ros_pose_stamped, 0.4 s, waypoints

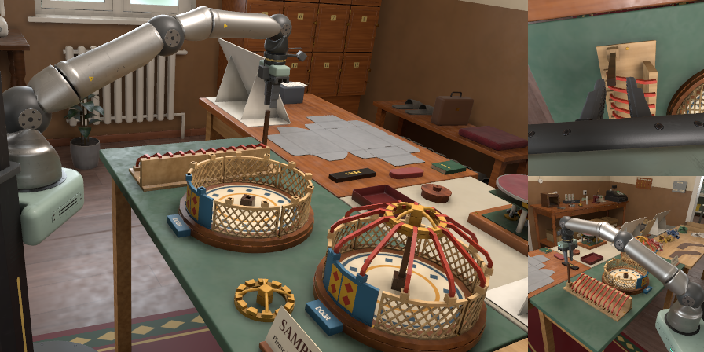R 563 -473 181, 0 0 -100, -78 -63 0, 26. Base. Camera -963 -712 596, 91 14 -39, 19 -98 10
pose: {position: {x: 0.5633, y: -0.4733, z: 0.1812}, orientation: {x: 0.902, y: -0.432, z: 0.000, w: 0.001}}
gripper: {position: 0.0257}
base: {forward: 0.0000, left: 0.0000, turn_left: 0.000}

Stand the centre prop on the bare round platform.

pose: {position: {x: 0.5666, y: -0.4675, z: 0.1201}, orientation: {x: 0.905, y: -0.425, z: 0.001, w: 0.001}}
